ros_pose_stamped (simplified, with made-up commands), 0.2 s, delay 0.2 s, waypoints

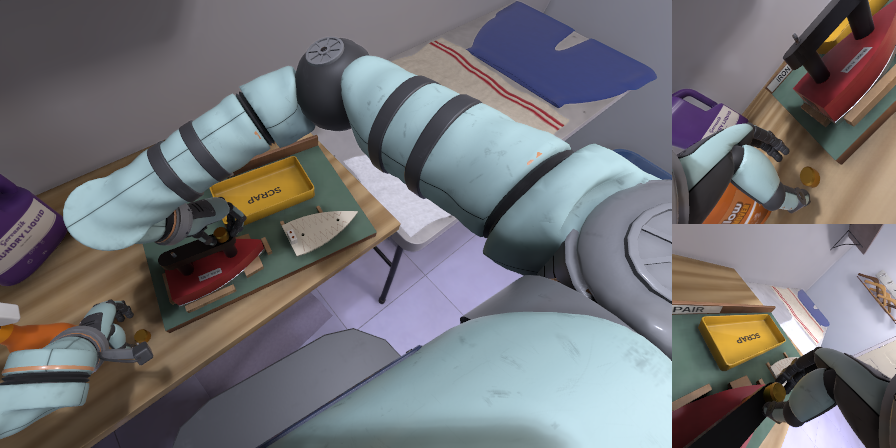R 407 -7 136, 0 0 -100, 25 -97 0, 23, tips 14 21 105, 17 57 106, 3 55 105. L 359 199 47, -1 0 -100, -100 2 1, 48, tips 12 -9 104, 18 -69 105, 3 -70 105. Base. Camera 86 -34 621, 44 -27 -86, -49 -87 3
right_pose: {position: {x: 0.4070, y: -0.0074, z: 0.1363}, orientation: {x: 0.992, y: 0.127, z: -0.001, w: 0.001}}
right_gripper: {position: 0.0227}
right_thumb: {thumb_x: 0.0135, thumb_y: 0.0206, thumb_z: 0.1048}
right_index: {index_x: 0.0174, index_y: 0.0570, index_z: 0.1056}
right_middle: {middle_x: 0.0029, middle_y: 0.0549, middle_z: 0.1045}
left_pose: {position: {x: 0.3586, y: 0.1987, z: 0.0466}, orientation: {x: 0.701, y: -0.713, z: -0.001, w: 0.002}}
left_gripper: {position: 0.0483}
left_thumb: {thumb_x: 0.0122, thumb_y: -0.0087, thumb_z: 0.1044}
left_index: {index_x: 0.0176, index_y: -0.0694, index_z: 0.1055}
left_middle: {middle_x: 0.0029, middle_y: -0.0698, middle_z: 0.1052}
base: {forward: 0.0000, left: 0.0000, turn_left: 0.000}

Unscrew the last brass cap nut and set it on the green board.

right_pose: {position: {x: 0.4079, y: -0.0067, z: 0.1372}, orientation: {x: 0.950, y: -0.311, z: 0.000, w: -0.001}}
right_gripper: {position: 0.0316}
right_thumb: {thumb_x: 0.0133, thumb_y: 0.0168, thumb_z: 0.1047}
right_index: {index_x: 0.0174, index_y: 0.0617, index_z: 0.1056}
right_middle: {middle_x: 0.0029, middle_y: 0.0598, middle_z: 0.1051}
left_pose: {position: {x: 0.3592, y: 0.1994, z: 0.0463}, orientation: {x: 0.701, y: -0.713, z: -0.001, w: 0.003}}
left_gripper: {position: 0.0482}
left_thumb: {thumb_x: 0.0123, thumb_y: -0.0084, thumb_z: 0.1044}
left_index: {index_x: 0.0176, index_y: -0.0695, index_z: 0.1055}
left_middle: {middle_x: 0.0029, middle_y: -0.0698, middle_z: 0.1051}
base: {forward: 0.0000, left: 0.0001, turn_left: 0.000}
